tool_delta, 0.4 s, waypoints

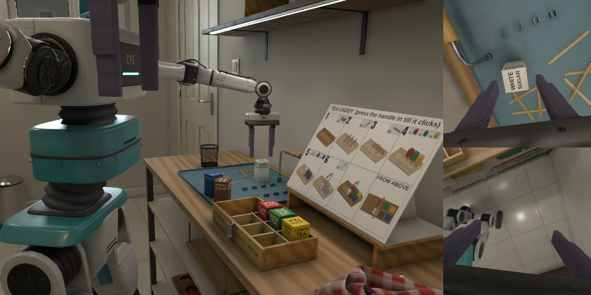R -115 15 455, 0 100 0, -11 0 -99, 128. L 162 320 1358, 0 100 -1, -98 0 -21, 68. Base. Camera 432, 0 21 98, 100 -1 0

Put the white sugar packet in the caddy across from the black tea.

R500500500 L500497541500500500500 B500500500
